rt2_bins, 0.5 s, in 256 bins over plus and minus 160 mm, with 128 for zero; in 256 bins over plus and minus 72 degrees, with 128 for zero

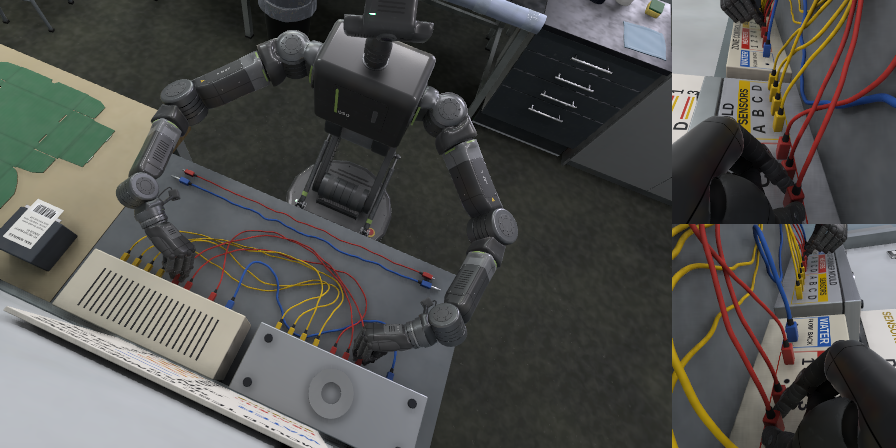R 703 -229 58, 69 17 -71, -6 98 18, 2, tips 17 35 124, 16 58 125, 7 45 65, -10 42 58, -22 41 52. L 699 260 58, 69 -13 -71, 1 98 -18, 1, tips 16 -35 124, 16 -59 125, 7 -44 65, -10 -42 58, -21 -41 53. Base. Camera 819 133 951, -42 -6 -90, -39 91 12

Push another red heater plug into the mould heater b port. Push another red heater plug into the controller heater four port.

0 132 127 127 128 128 128 254 130 146 118 132 111 117 128 128 127 128 128 128 128 128 127 132 129 128 128 128 128 255 130 109 118 132 146 118 128 128 127 128 128 127 127 128 127 128 128 128
